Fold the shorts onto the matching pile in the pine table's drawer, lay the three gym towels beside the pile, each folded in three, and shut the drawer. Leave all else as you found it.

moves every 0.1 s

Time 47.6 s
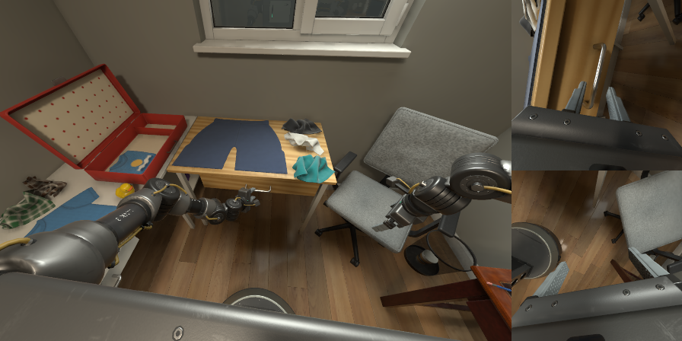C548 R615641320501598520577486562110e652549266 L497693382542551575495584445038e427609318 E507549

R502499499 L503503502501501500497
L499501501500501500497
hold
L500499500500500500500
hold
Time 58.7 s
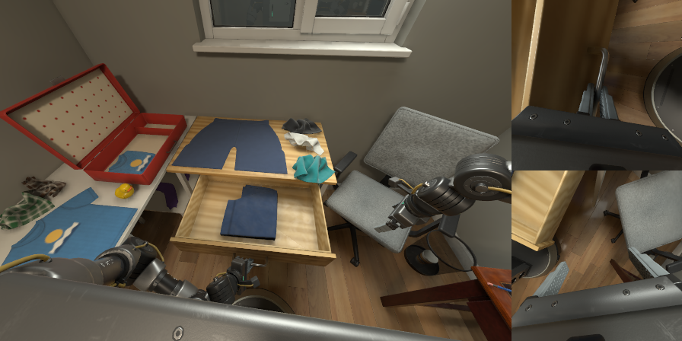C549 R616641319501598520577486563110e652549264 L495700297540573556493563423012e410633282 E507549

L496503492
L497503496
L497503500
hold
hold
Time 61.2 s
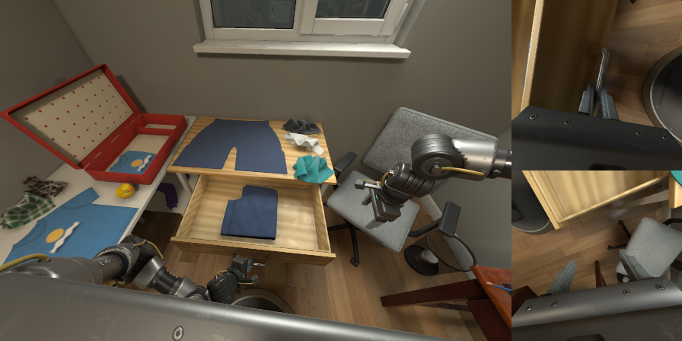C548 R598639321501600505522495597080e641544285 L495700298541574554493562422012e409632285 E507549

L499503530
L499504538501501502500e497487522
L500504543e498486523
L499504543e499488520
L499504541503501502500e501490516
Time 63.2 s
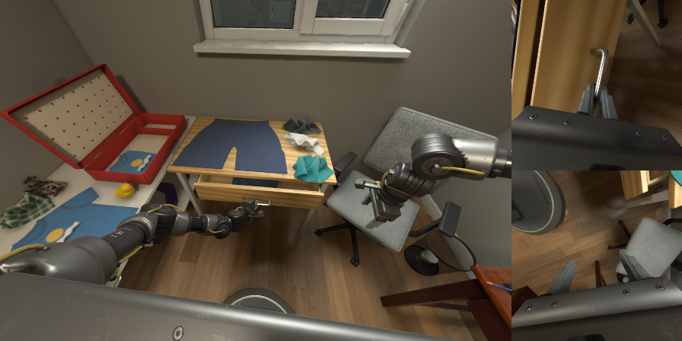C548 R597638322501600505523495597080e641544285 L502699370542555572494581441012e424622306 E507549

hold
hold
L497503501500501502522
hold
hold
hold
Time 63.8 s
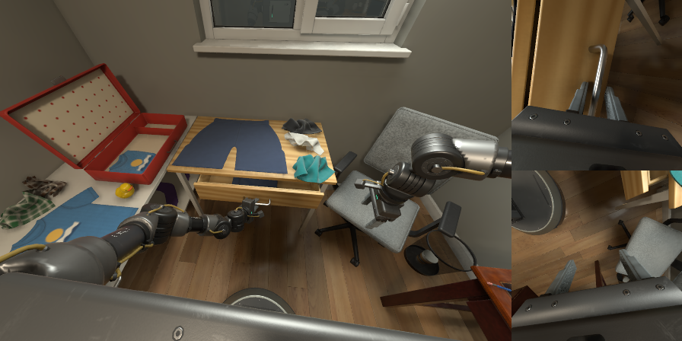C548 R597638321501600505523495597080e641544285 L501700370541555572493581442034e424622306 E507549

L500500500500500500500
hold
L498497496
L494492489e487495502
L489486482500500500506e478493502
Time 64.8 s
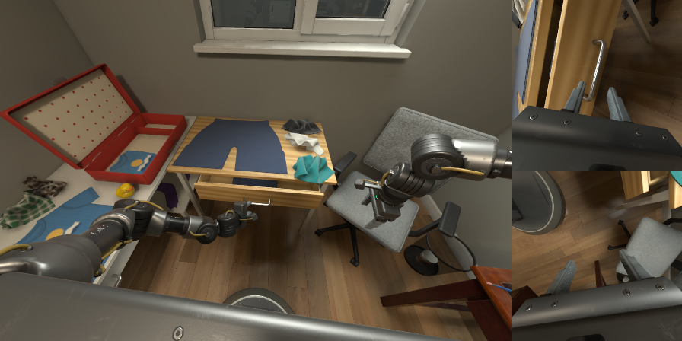C548 R597639321501600505523495597080e641544285 L491689357536563568499574433041e406616306 E507549

L479481487486490499500
L479482488487490499500
L480482488486490499503
L480483489486491499500
L479482491486491499500
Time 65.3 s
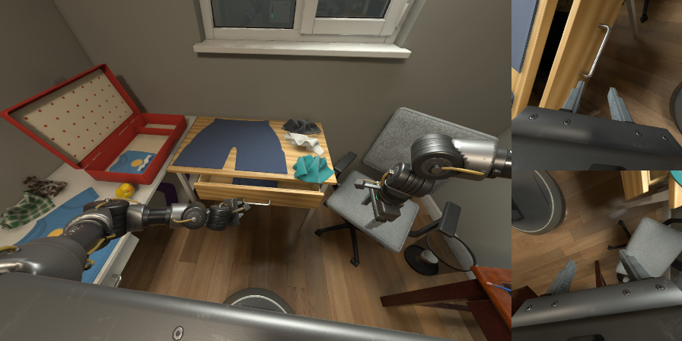C548 R597639321501600505523495597080e641544285 L481679350527578557513555418044e394611304 E507549

L479483492486490499500e495494503
L480483493486490499500
L482484494486490499500
L483485494485490500500
L484485495485489501500
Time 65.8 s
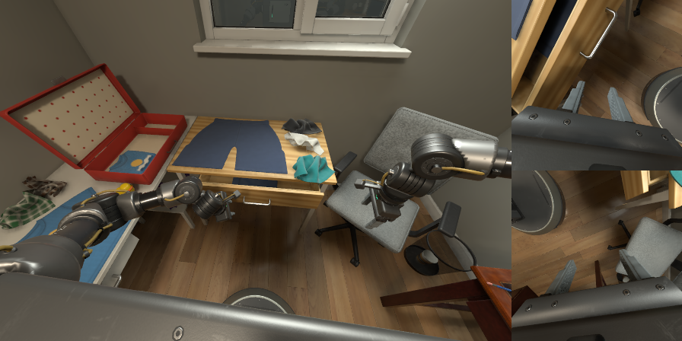C548 R597639321501600505523495597080e641544285 L472671346522588543527537411044e393607307 E507549

L485485495486489502500e510476525
L485485495487488503500e509470527
L486485495487488504500e509466528
L487485495487488504500e509463527
L487485496487488504500e507460525
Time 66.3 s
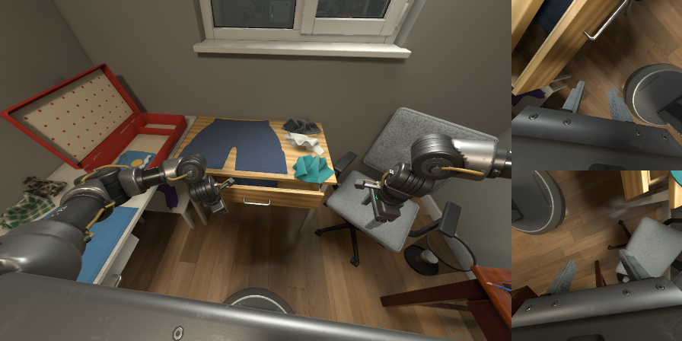C548 R597639321501600505523495597080e641544285 L464663343511597523546516413044e397592320 E507549

L488485496487488504500e507460522
L489486496487488504500e507464518
L489486497488488504500e508467515
L491487498489489504500e507475511
L493490499491491503500e506481508
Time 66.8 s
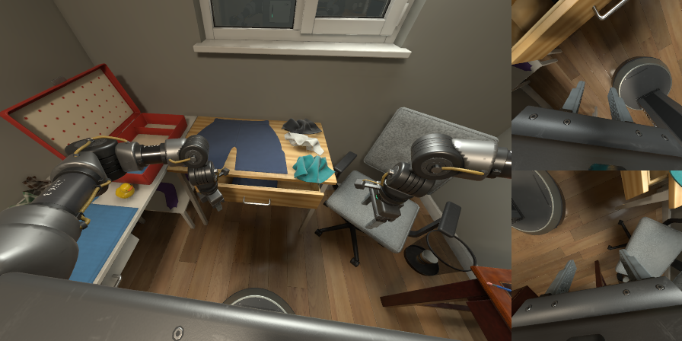C548 R597639321501600505523495597080e641544285 L458656342502600504563502422044e400575328 E507549

L496494499494495502500e505489505
Le502495502
hold
hold
hold
R499500501
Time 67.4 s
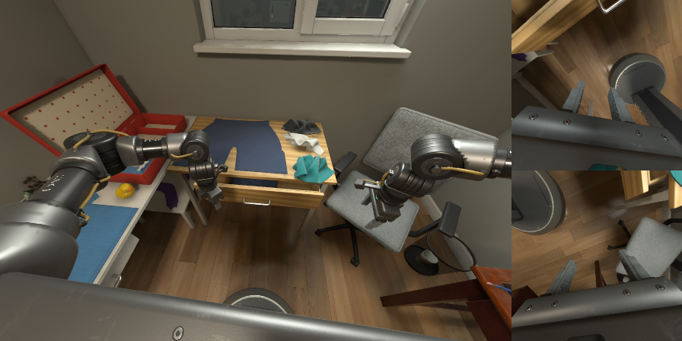C548 R598639321501600505523495597080e641544285 L457654342500600499566499425044e401572329 E507549

R495501505502499501500
R486503511505498502500
R475505519508497504500
R464505527512497507500e494517509
R453504535515497509500e493525511
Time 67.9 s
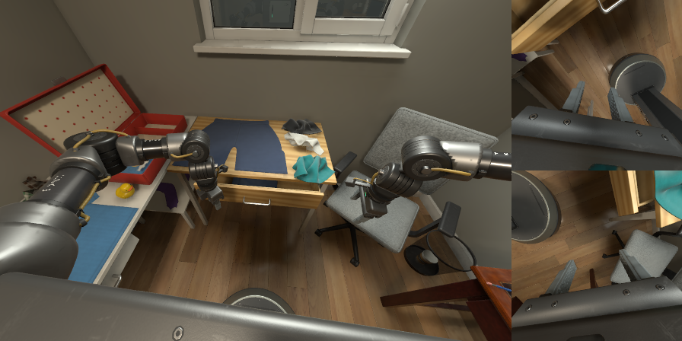C548 R588640329495599516520485597080e639548288 L457654342500600499566499425044e401572329 E507549

R443501539518498511500e491531512
R435496542521500514500e488533512
R430490543523503517500e486538510
R431483542523507519500e484543508
R434475541523512521500e483549505
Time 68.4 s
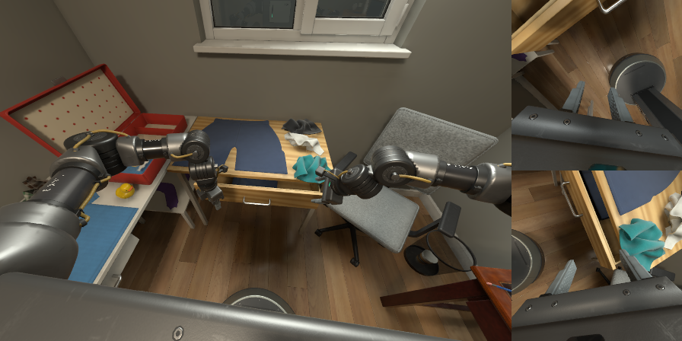C548 R555638350473582550530458586080e632566295 L457654342500600499566499425044e401572329 E507549

R445470539521518522500e481552502
R458467535519523523500e480557496
R475469531515528524500e479559490
R494474524510532523500e478558486
R512484517505535522500e478556481
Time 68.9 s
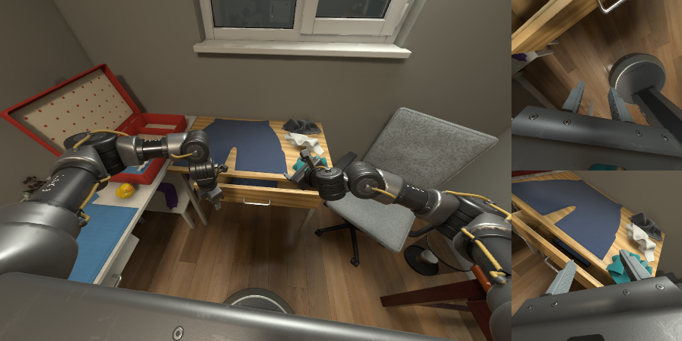C548 R537623367476553581576459550080e620593293 L457654342500600499566499425044e401572329 E507549

R525495509501536520500e478553477
R535506500496537519500e478548474
R540516491492536517500e480539473
R540523484489533515500e483531477
R538527478487530513500e485526478
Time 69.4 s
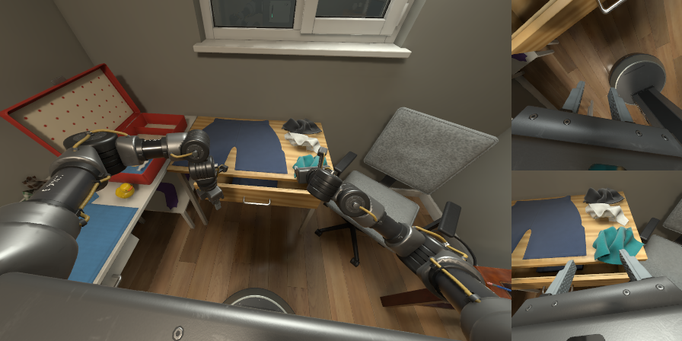C548 R553628366510559580599489495080e608618279 L457654342500600499566499425044e401572329 E507549

R533528475487526511500e487521480
R527527475488522509500e490517482
R520522478490517507500e492513486
R514516483493512505500e494509489
R508509490496507502500
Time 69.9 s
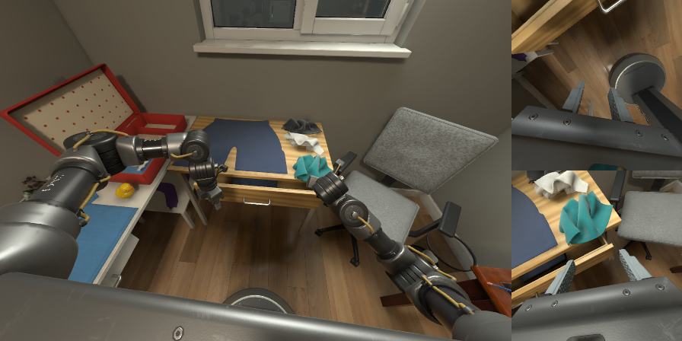C548 R565639355524575562593500463080e603627270 L457654342500600499566499425044e401572329 E507549

R503504496
R501501499499501500500
hold
hold
hold
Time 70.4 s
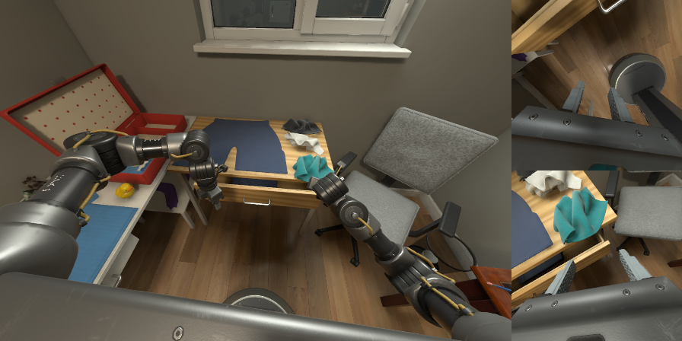C548 R567641354526577559591500459080e602628270 L457654342500600499566499425044e401572329 E507549

R500496500e501496500 L500497499e500496500
R500489500e501489500 L500490499e500489500
R500482500e500482500 L500481500e500482500
R500478500e500478500 L500477500e500478500
R500479499e500478500 L500479500e500479500
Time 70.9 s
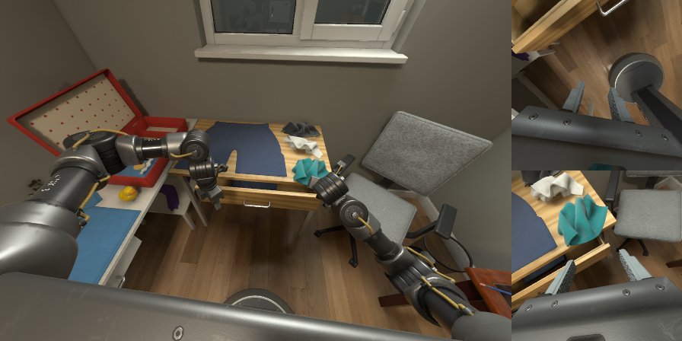C548 R567640354526577559591500459080e602629270 L457654341500600499566499425044e401573330 E507549

R500486500e501485500 L500486500e500485500
Re500494499
hold
hold
hold
hold
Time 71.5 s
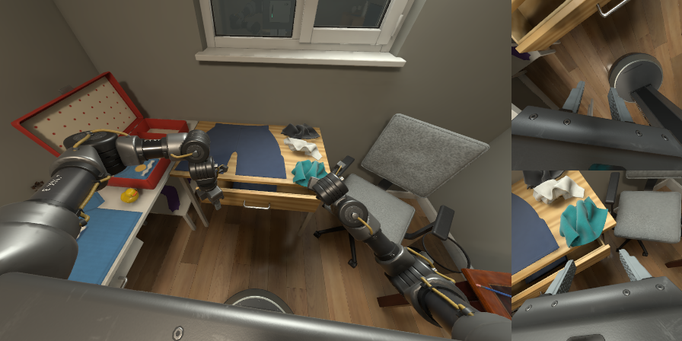C548 R567641354526577559591500459080e602628269 L457654341500600499566499425044e401572329 E507549

B504500500
B511500500
B521500501
B531500501
B540500501
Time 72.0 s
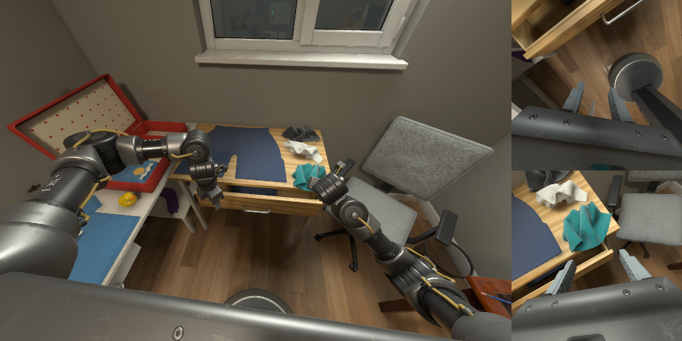C548 R567641354526576559591500459080e602628271 L457654342500600500566500425044e401572331 E507549

B547500501
B554500502
B559500503
R500500500 B564500503
B566500503
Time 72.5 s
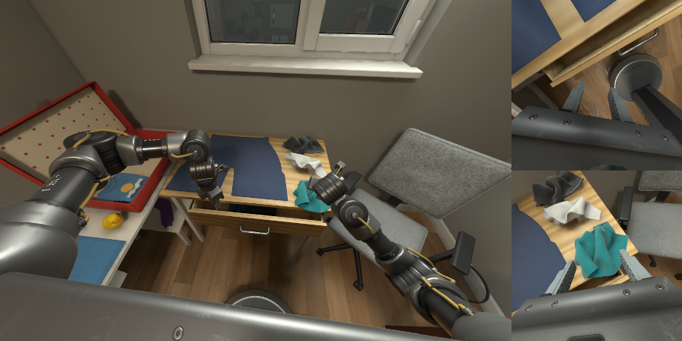C548 R567641354526577559591500459080e602628270 L457654342500600499566499425044e401572330 E507549

B570500503
B568500503
B568500503
B565500503
B561500503
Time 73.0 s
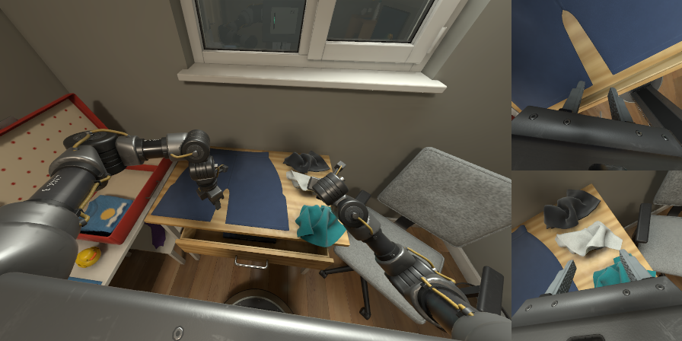C548 R567641354526577559591500459080e602628269 L457654341500600499566499425044e401572329 E507549

B554500502
B549500502
B542500502
B533500502
B523500501
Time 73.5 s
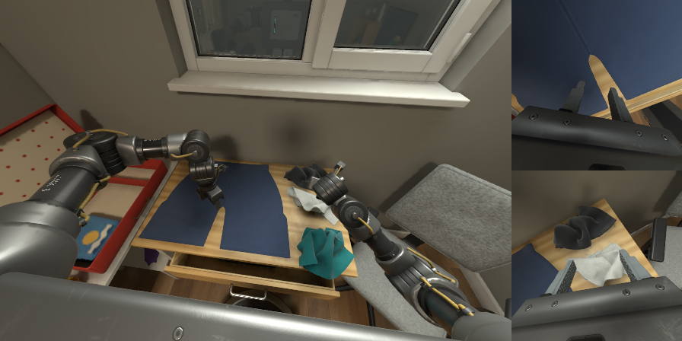C549 R567641353526577559591500459080e602628270 L457654341500600499566499425044e401572330 E507549

B514500500
B505500501
B502500508
B505500520
R499500501 L498500500 B509500533
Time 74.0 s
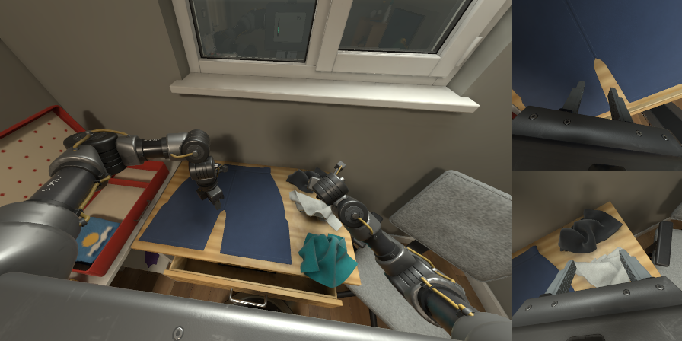C548 R567641354526576559591500459080e602628271 L457654342500600499566500425044e401572331 E507549

B512501543
R498501503 B515501553
L499500500500499500500 B517501561
R499499499 L499500499 B519501569
R499499499 L499500499 B520502574
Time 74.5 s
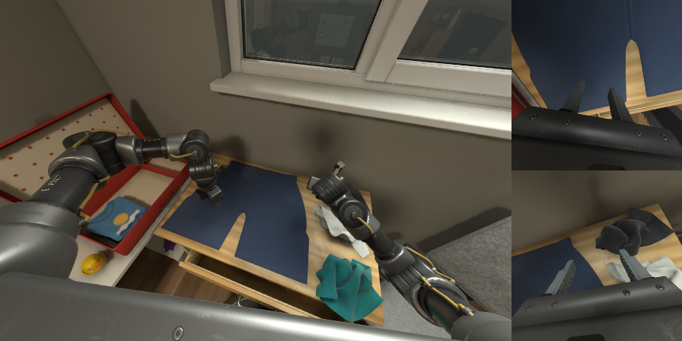C548 R566641354526577559591500459080e602628270 L457654341500600499567500425044e401572330 E507549

B521502577
B521502576
R499500500 B521502574
B520502570
B518502566
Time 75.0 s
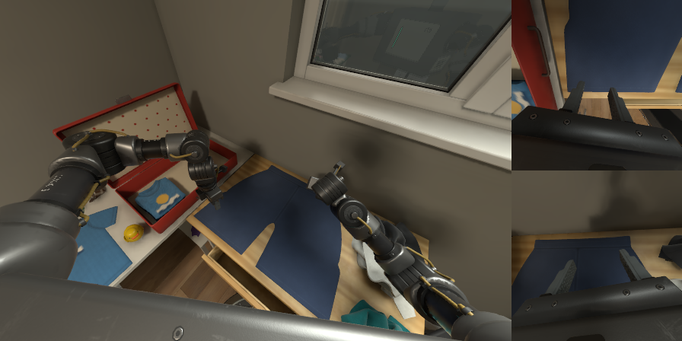C548 R566641354526577559591500459080e602628270 L457654341500600499567499425044e401572329 E507549

B516501557
B514501548
R501499499 B511501539
R502499499 L501500500 B507501528
B504501516
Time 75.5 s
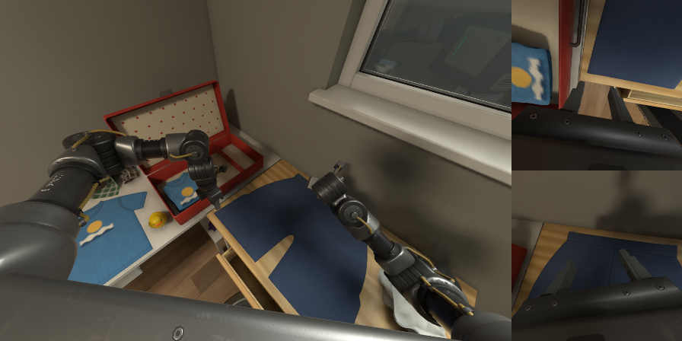C549 R566641354526577559591500459080e602628269 L457654341500600499567499425044e401572329 E507549

R502500498 L502499499
hold
hold
hold
hold
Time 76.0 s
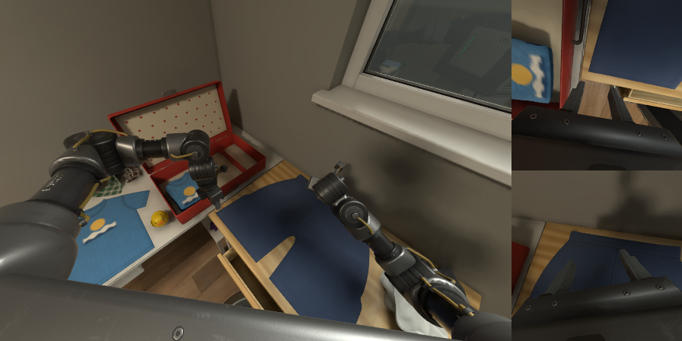C548 R567641354526577559591500459080e602628270 L457654341500600499567500425044e401572329 E507549

E493504
E470517
E439535
E414550
E408553
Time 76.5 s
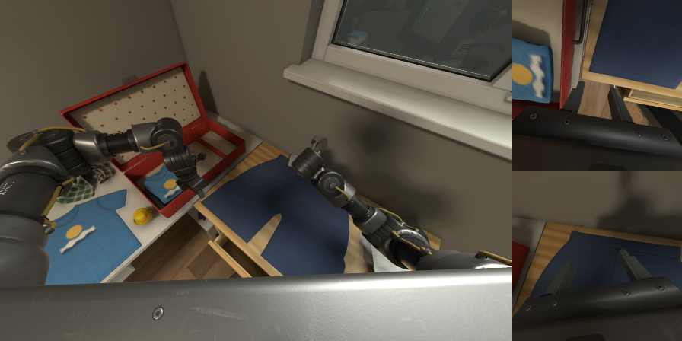C555 R540639366514577563598500479080e592626291 L436652332500600499580500440044e383570309 E495555

E424544
hold
hold
hold
hold
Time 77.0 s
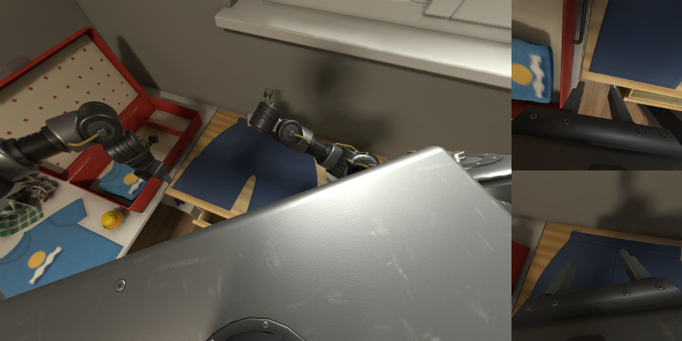C564 R504636375497577564600500505080e574623316 L412650315500600499593500463044e368568279 E480564

hold
hold
hold
R495501510499502500497 L501501501
R489504521498505500500 L503502503e503495505
R483508533498507500500 L504505506e504493507
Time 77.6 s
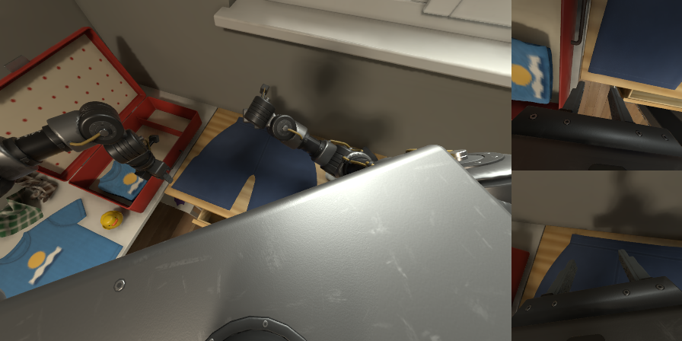C564 R501638381500578563600500500077e570623318 L413650316500600499593500463044e368567280 E480564

R479511540497509501488 L504507508e505496507
R479515541496510501500 L504510507e506501506
R479517538496510501494 L504511506e506501506
R481520533497510501500 L504513505e507500507
R483522529497510501494 L503515505e506497507
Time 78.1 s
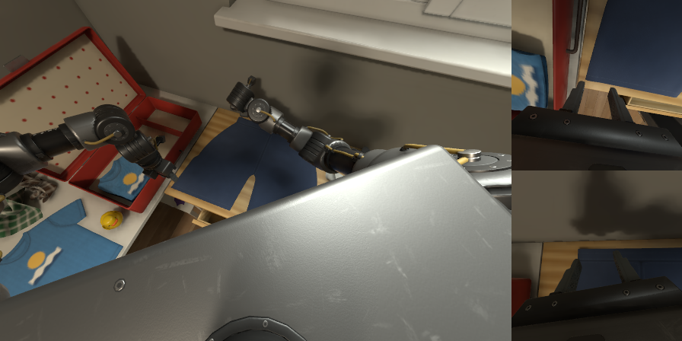C564 R491647400510582557598501482053e551617326 L415656319500600499593500464044e371566283 E480564

R484525525497510501500 L503517504501499500500e507496508
R485526521497510501494 L503517503e507499507
R487527515497510501500 L501517502e506505504
R488529511497510501500 L501519501e505509502
R490532506498507500500 L500522500
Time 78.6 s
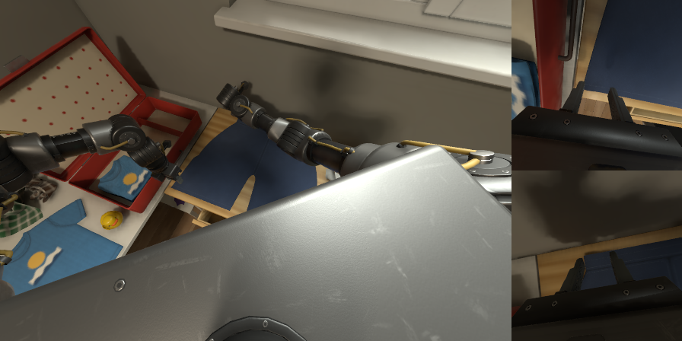C564 R484661409518585549594500465047e532608329 L416666320500600500593500464044e375567286 E480564

R490535504499503500497 L500524499
R493531502 L500521500
R496525501 L501517500
R499517500 L501511500
R500511499 L501508499
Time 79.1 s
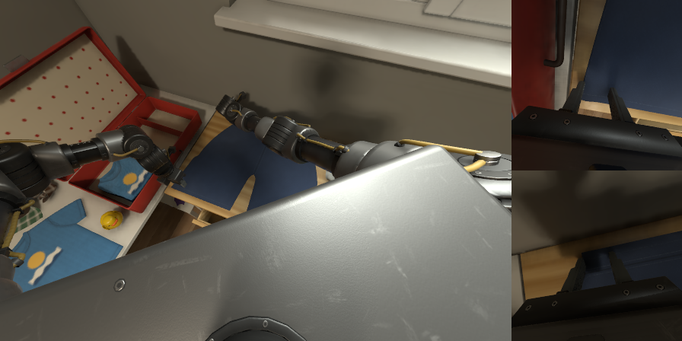C564 R482674410519585548593499464044e520603328 L416675320500600500593500464044e377574286 E480564

R499507500 L500507500
R500506500 L500507500
R500504500
hold
hold
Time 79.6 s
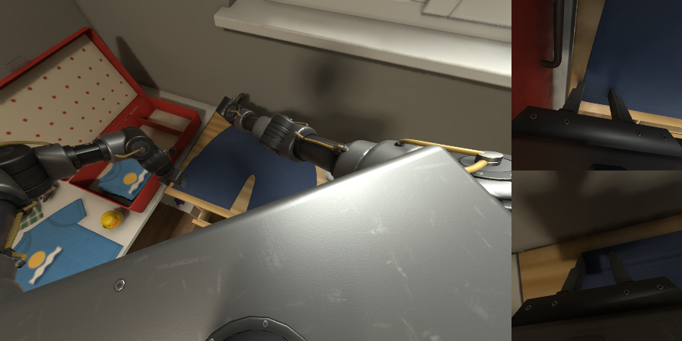C564 R481675411519585549593500464044e518601329 L416676321500600500593500464044e377575286 E480564

R502504499500500500490 L501503500500500500490
R503503498500500500490 L502503499500500501490
R504503498499500501490 L504503499500500501490
R504503499499500501490 L503503499500500500490
R505503499500500500490 L503503498500500500490
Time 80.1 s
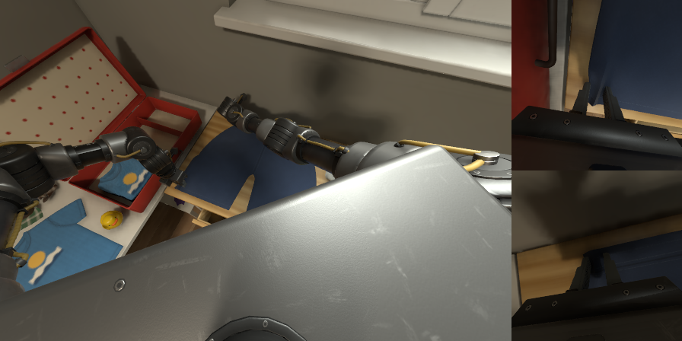C564 R482675410519585549593500464024e521604328 L417676320500600500593500464024e377575286 E480564

R504503499500500500490 L502503498500500500490
R505503499499500500490 L503503498500500500490
R505503499499500500492 L503503498500500501492
R505503499500500500493 L503503498500500501493
R505503499500500500495 L503503498499500500500
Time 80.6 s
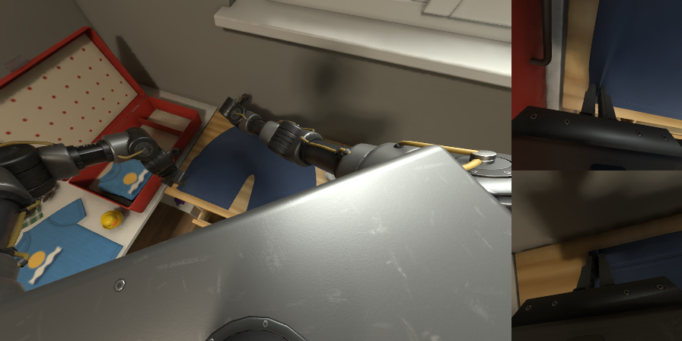C564 R484675409518585549593501464009e524606328 L419676320500600501593501464007e378576287 E480564

R504503499499500499495
R504503499499501499500
R503503500
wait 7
L501502499
R502499500501500499500 L502495499499500499500
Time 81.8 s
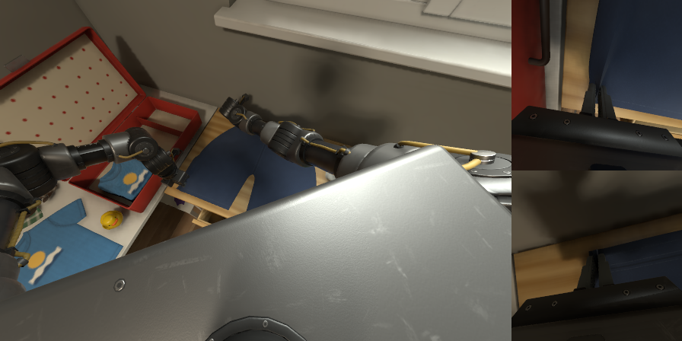C564 R484675409519585549593500464008e525607328 L419676319500600500593500464007e378576287 E480564

R503495500 L503486498499500497500
R504488499502500499500 L503473498498500495500
R504482498503500499500 L504465498497500494500e488478497
R504479497504500498500 L507462497497500493500e489476498
R507479498504501498500 L510462496497500492500e489477497
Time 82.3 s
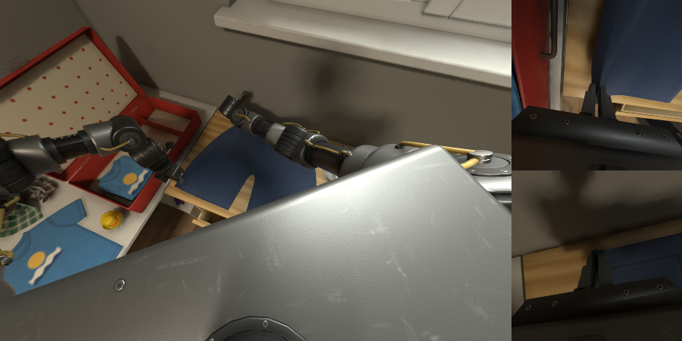C564 R486668408520583553593500464008e531610327 L421663318509600497593491465007e374568285 E480564

R508480498504500498500 L513463495497500492500
R509480497504500498500 L515463494497500493500
R511480496504500498500 L518465492496500493500
R512480495503500499500 L520466492496500492500
R514482495503500499500 L523467491497500492500
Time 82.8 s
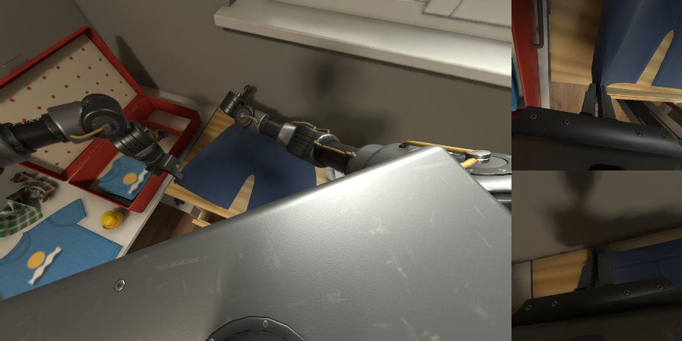C564 R491657406522578558593500464008e541612329 L430644315522597492591476465007e370559284 E480564

R514483495503501498500 L524469490497500492500
R515484495503501498500 L526471490497500492500
R516484495503500499500 L527473490497500493500
R518486494503500499500 L530473489497501493500
R519486494 L532475487496501492500e505493506
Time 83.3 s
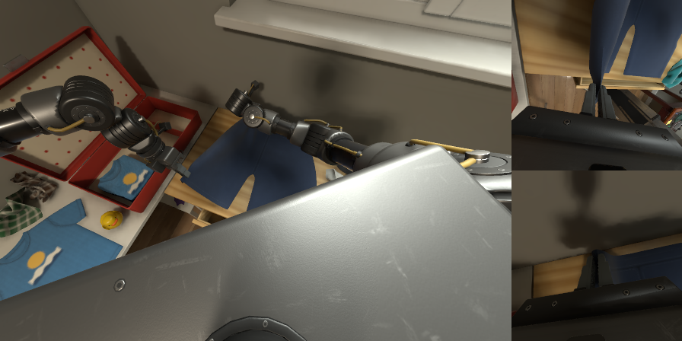C564 R499649403523575562593500464008e553611331 L443629310534593487587463467006e370554285 E480564

R519487493502500499500 L533478487496500492500e505496505
R520489493502501499500 L533481487497500492500e506500506
R520491493502501499500 L534483486497500492500e506503505
R521491494502500499500 L535485486497500492500
R521492493 L537487486497500492500
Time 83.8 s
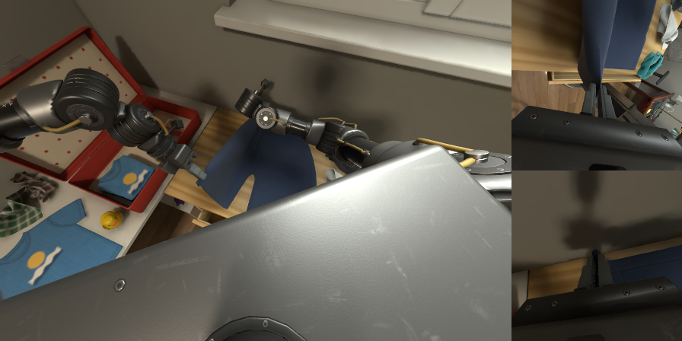C564 R507644400524573564593500464008e565610333 L459620304546587483582451469006e374554288 E480564

R522494493 L538489486497500492500
R522496493 L537492485497500492500
R522498492501501499500 L537494485497500493500
R521499492 L537497485497500494500
R521500493500500500500 L537499486498500494500
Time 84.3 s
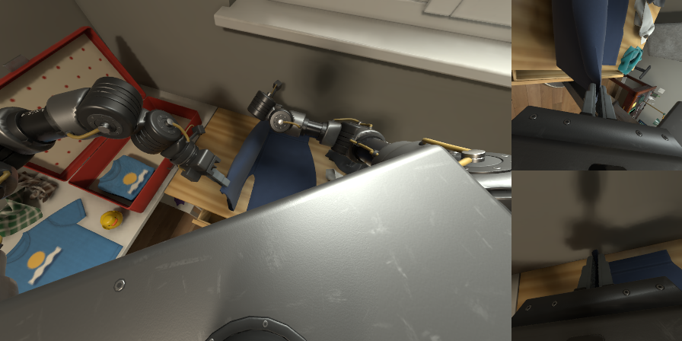C564 R519641395525571565593500464008e577610331 L480615296557579478574439472006e382560294 E480564

R522501493 L537502485498500494500
R521502493 L536503485498500494500
R517502494 L530504488498500496500
R512501496 L521504491499500497500
R507501498 L511502495
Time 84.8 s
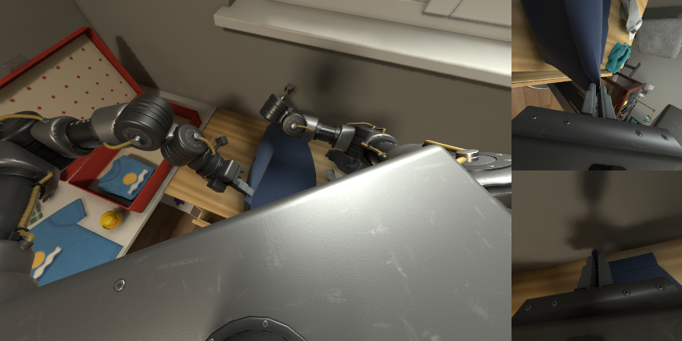C564 R529642392525572565593500464008e586610328 L497617289563574476569433474006e392569298 E480564

R502501499499500500500
hold
hold
hold
hold
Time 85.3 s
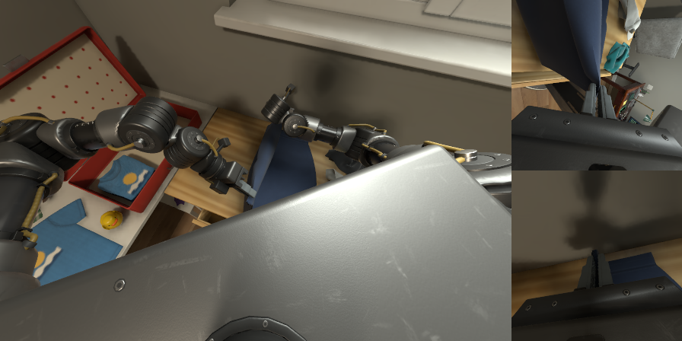C564 R529642392524573564593500464008e586611327 L498617289564573476569432474006e393570298 E480564

hold
hold
R500499501
hold
hold
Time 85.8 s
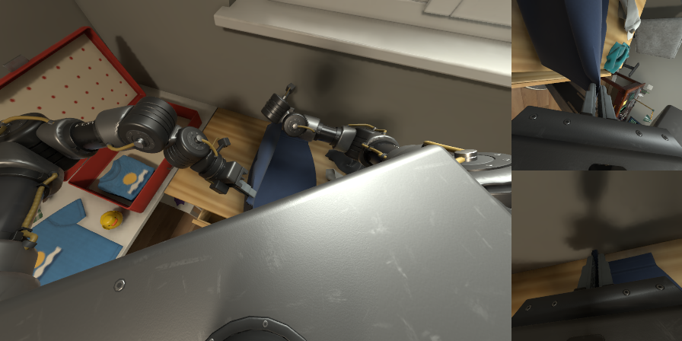C564 R529642392524573564593500464008e586611327 L498617289564573476569432474006e393570298 E480564

hold
R501500500
hold
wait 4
L501500499
R503501499 L506502497e505499503
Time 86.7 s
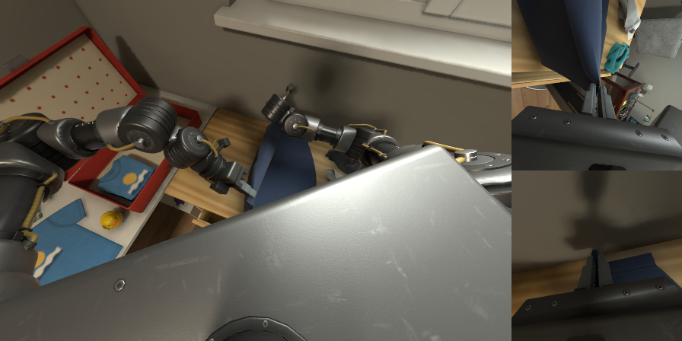C564 R530642392524573564593500464008e586611327 L498617289564573476569432474006e393570298 E480564

R508502497 L513504495
R513504495499500500500 L521507492
R516507494 L528510489
R517508494498501501500 L530512487
R517508494498501501500 L529514488
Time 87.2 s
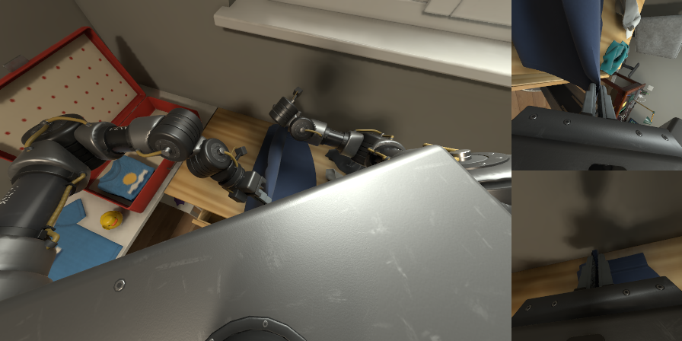C564 R536645389524574562593500464008e591612323 L510622284563574476569432474006e403574302 E480564

R516509494498500500500 L527515489
R515509494499500500500 L526516489
R515510495498500501500 L526518489
R515512494497500501500 L526520489
R514513494497500501500 L525522490
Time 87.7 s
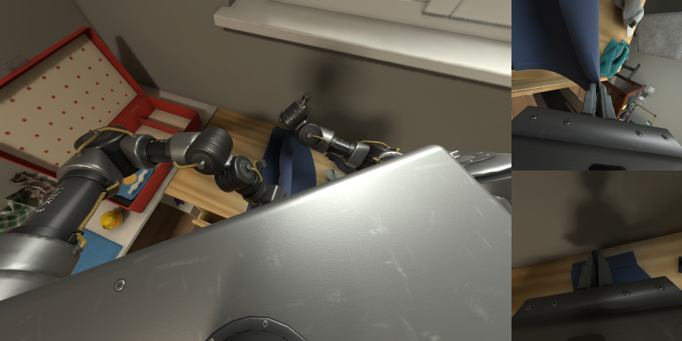C564 R544651386523578559593500464008e596617314 L524632279563573476569432474006e418583303 E480564

R513513495 L523523490
R513513496498500501500 L521525491
R512514496497500501500 L520525491
R510515496497500501500 L519527492e518518492
R510515496497500501500 L518528492
